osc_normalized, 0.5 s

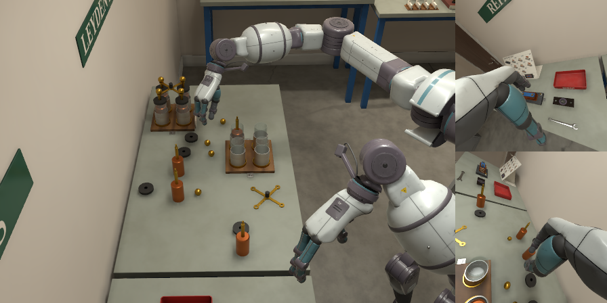R 529 -799 214, 7 3 -100, 96 28 8, 9, tips 21 37 153, 23 79 155, 9 54 93. L 777 -31 402, 0 0 -100, -100 0 0, 119, tips 22 14 152, 30 -130 154, 6 -130 154. Base. Camera 1322 352 1243, -46 -60 -65, -79 62 -1

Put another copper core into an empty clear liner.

[0.654, -0.081, -0.114, 0.000, 0.000, 0.000, 0.85, 0.000, 0.000, 0.000, 0.000, 0.000, 0.000, 0.000, 0.000, 0.000, 0.000, 0.000, 0.000, 0.000, 0.000, 0.000, -1.00, 0.000, 0.000, 0.000, 0.000, 0.000, 0.000, 0.000, 0.000, 0.000, 0.000, 0.000, 0.000]
